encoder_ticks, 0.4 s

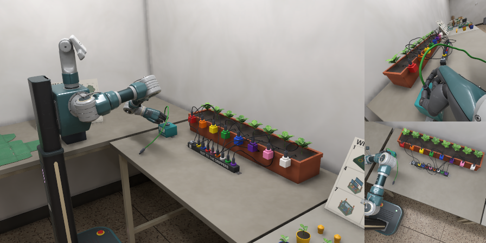R joints 98 -1 -123 95 -130 106 23, 590 36 100, 83 4 -56, 9 -99 7, 3, tips 17 34 106, 18 58 108, 7 45 61, -11 44 55, -22 42 50. Torso joints 625. Base. Camera -429 -1710 836, 51 78 -35, 83 -56 -4
3167,2031,652,3130,569,3253,2315,3,17,34,106,18,58,108,7,45,61,-11,44,55,-22,42,50,625,0,0,2048

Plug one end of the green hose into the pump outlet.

3167,2032,652,3129,569,3252,2314,0,17,44,101,20,46,100,7,45,61,-11,44,55,-22,42,51,625,0,0,2048
